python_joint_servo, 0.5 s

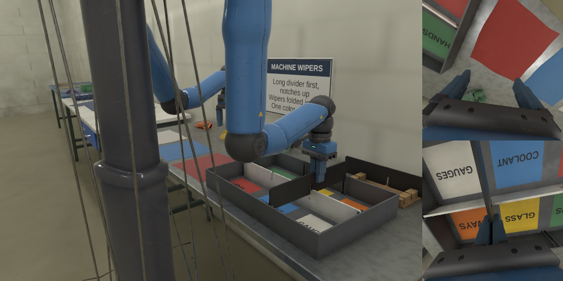R joints 15 -10 113 0 -102 8, 363 -291 107, 1 -1 -100, 38 92 0, 9. L joints -7 22 87 0 -110 7, 561 159 186, 0 0 -100, 0 100 0, 94. Torso joints 816. Base. Camera -548 -556 512, 77 57 -29, 58 -81 -5
right.servo_j([0.258, -0.176, 1.971, -0.004, -1.787, 0.134])
right.gripper.move(0.009)
left.servo_j([-0.117, 0.390, 1.522, 0.000, -1.912, 0.117])
left.gripper.move(0.094)
torso.move(0.816)
base.move(0.000, 0.000, 0.000)

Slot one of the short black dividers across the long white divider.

right.servo_j([0.259, -0.179, 1.935, -0.004, -1.749, 0.134])
right.gripper.move(0.000)
